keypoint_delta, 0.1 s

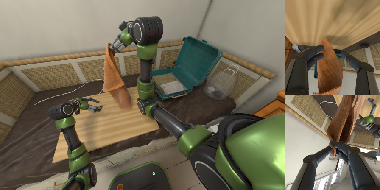R -143 174 502, -76 55 35, -15 38 -91, 0, tips 0 -5 145, 12 4 146, -12 7 147. L -316 546 426, 55 69 46, -58 -7 81, 42, tips 0 30 145, 12 -29 147, -12 -29 147. Base. Head -18 46. Camera 722, 0 72 69, 100 0 0

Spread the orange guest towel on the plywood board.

R508504509481491474485491473t500528482i500477487m500475486 L499502503502500496496499503t500500500i500500500m500500500 B500500500
